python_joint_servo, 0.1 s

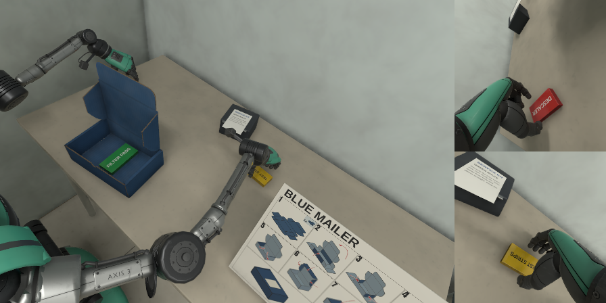R joints 82 31 -55 53 50 -60 19, 758 -281 40, 1 0 -100, 100 -4 1, 62, tips 15 7 125, 21 85 125, 4 85 125, -13 85 122, -28 86 109. L joints 73 36 -25 45 70 -71 -77, 718 396 41, 29 17 -94, -53 85 -1, 35, tips 15 -12 124, 15 -81 125, 6 -44 74, -10 -40 65, -21 -39 59. Torso joints 164. Base. Camera 209 -495 775, 54 35 -76, 66 -74 13
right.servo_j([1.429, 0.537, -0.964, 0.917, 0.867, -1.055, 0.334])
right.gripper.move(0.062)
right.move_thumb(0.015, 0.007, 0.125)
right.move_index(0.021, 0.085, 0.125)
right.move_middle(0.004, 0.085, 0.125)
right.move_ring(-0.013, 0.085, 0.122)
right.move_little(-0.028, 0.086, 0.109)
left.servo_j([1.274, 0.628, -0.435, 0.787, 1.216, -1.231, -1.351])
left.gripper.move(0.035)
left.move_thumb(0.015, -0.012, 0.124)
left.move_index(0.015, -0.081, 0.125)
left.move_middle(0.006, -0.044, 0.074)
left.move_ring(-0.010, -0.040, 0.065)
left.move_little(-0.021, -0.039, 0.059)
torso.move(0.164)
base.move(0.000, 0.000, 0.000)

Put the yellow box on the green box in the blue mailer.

right.servo_j([1.408, 0.519, -0.967, 0.889, 0.854, -1.017, 0.334])
right.gripper.move(0.058)
right.move_thumb(0.015, 0.010, 0.125)
right.move_index(0.021, 0.083, 0.125)
right.move_middle(0.004, 0.084, 0.125)
right.move_ring(-0.013, 0.083, 0.122)
left.servo_j([1.242, 0.620, -0.429, 0.784, 1.221, -1.204, -1.370])
left.gripper.move(0.027)
left.move_thumb(0.015, -0.019, 0.124)
left.move_index(0.015, -0.073, 0.125)
left.move_middle(0.006, -0.043, 0.074)
left.move_ring(-0.010, -0.039, 0.065)
left.move_little(-0.021, -0.038, 0.059)
